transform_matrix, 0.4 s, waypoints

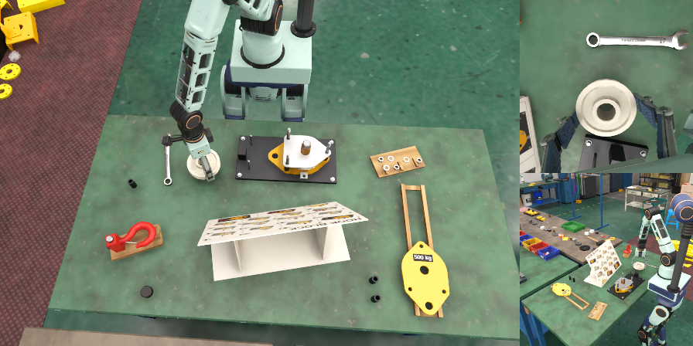R 381 -180 49, 0 0 -100, -88 -47 0, 107. Base. Camera 918 64 1096, -44 -5 -90, -6 100 -2
matrix: 0.468 -0.884 0.002 0.381 -0.884 -0.468 0.005 -0.180 -0.003 -0.004 -1.000 0.049; gripper: 0.107
base: 0.000 0.000 0.000

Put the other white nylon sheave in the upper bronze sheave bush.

matrix: 0.461 -0.888 0.004 0.385 -0.888 -0.461 0.005 -0.159 -0.002 -0.005 -1.000 0.092; gripper: 0.102
